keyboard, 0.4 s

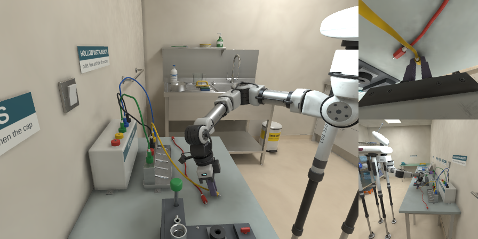R 130 481 572, 31 95 -7, 22 0 98, 14. Base. Camera 1325, 0 35 94, 100 -1 0

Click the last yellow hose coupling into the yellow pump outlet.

> a33 r76 w16 i3 e2 j13 x14
